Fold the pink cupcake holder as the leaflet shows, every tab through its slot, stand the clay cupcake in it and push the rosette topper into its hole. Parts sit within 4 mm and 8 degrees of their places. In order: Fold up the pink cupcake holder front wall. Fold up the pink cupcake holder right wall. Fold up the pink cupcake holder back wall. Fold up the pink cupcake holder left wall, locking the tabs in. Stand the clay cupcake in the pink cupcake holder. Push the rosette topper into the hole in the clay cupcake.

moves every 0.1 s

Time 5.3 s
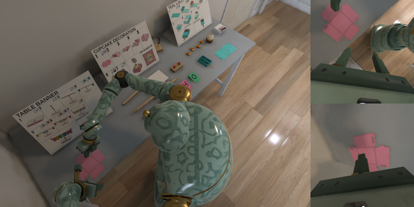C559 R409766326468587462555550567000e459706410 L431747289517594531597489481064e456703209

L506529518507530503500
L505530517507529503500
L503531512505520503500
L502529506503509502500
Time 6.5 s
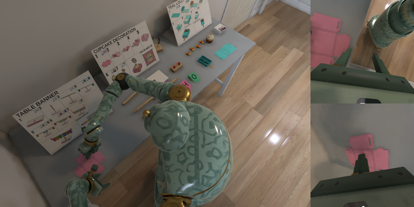C559 R409773325469587461554550567000e459710410 L435774297528591531577498436064e454720217

R501514499 L502514500
R501508500 L500508500
R500505500 L499505501
R500505500 L497503503
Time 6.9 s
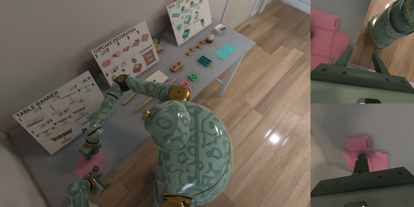C559 R409777325469587461554550568000e459712409 L435777297528591532577499436063e455722217

R500505500 L495503504
L495503504
hold
L497500503
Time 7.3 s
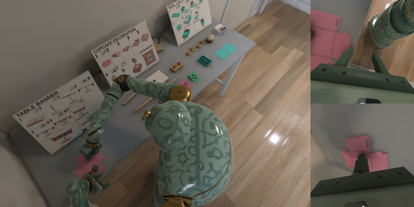C559 R409777325468586461554550568000e460713409 L434777298528591531577498436062e454722218

L497498503
L496494504
L497489504
L496487505
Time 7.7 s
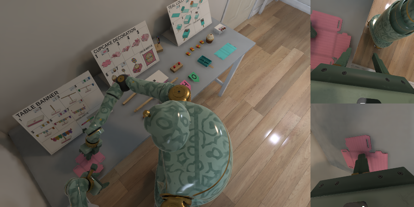C559 R409777325468586461554550568000e460713409 L433775298528591531577498436063e453721219

L495487506
L493488507
L492489509
L490492510
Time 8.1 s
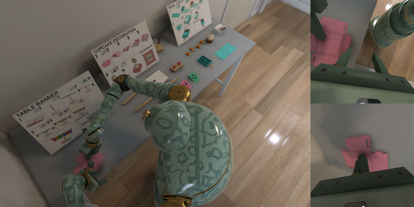C559 R409777325468586461554550568000e460713409 L431770300528591531577498437062e451718221

L490495510
L489498510
L489498509
L490499509
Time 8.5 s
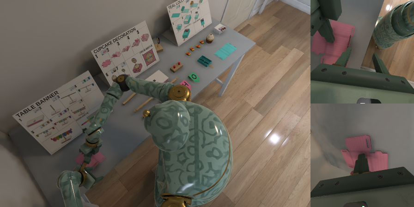C559 R409777325468586461554550567000e460713409 L426768305528591531577498436064e449717226

L490500508
L492495506500500500500
L493491505
L489493510501500501500
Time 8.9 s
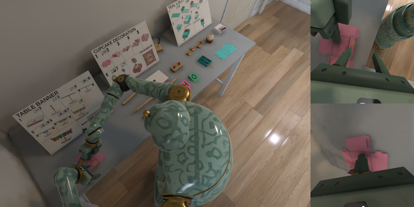C559 R409777325468586461554550568000e460713409 L422766308528591531577498436064e447716230

L484499514
L488508510501500501500
L495515504
L499518500
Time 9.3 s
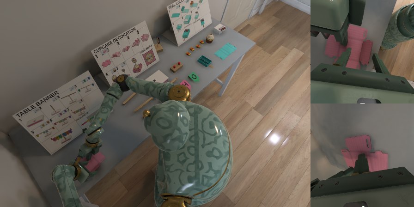C559 R409777325468586461554550568000e460713409 L418771312527591532577500436064e445718236

L501517500
L500511499
hold
L500500500
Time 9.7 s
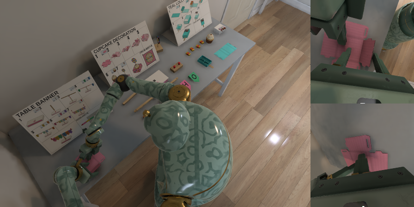C559 R409777325468586461554550568000e460713409 L418774311527591532577500436064e446721236

hold
L500500500500500500460
L500500500500500500460
L500499500500500500460
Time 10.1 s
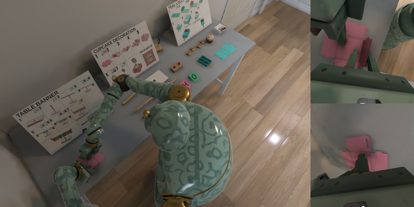C559 R409777325468586461554550568000e460713409 L418774311527591532577500436019e446721236

L500500500500500500471
hold
hold
R501503500
R501497500
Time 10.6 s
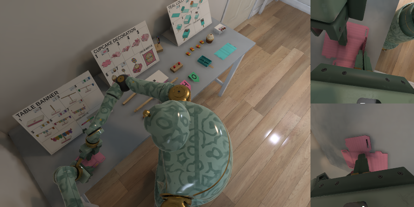C559 R409777325468586461554551568000e460713409 L418774312527591533577500436001e446721236

R502489500501500499500 L501501499
R503485502504500497500
R506486504508500494500
R512491508511500491500
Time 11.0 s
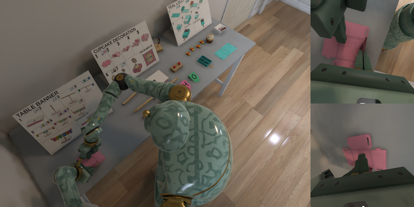C559 R410772326473590466556544570000e458707408 L418774311527591533577500436001e446721236

R518495512512500489500
R520497515513500489500
R521497515513500489500
R522497515513500489500
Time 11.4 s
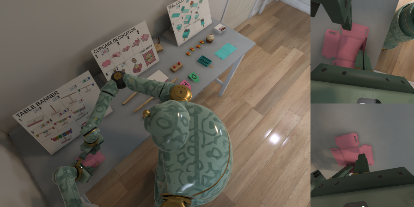C559 R418770332487598484562520576000e456699404 L418774311527591533577500436001e446721236

R521498515513500490500
R516504511510500492500
R510510507507501494500
R505509504
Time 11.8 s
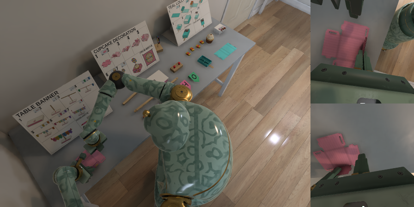C559 R425772337499600499563501577000e455696401 L418774311527591533577500436001e446721236

L500501500
hold
hold
R500509501500499500500
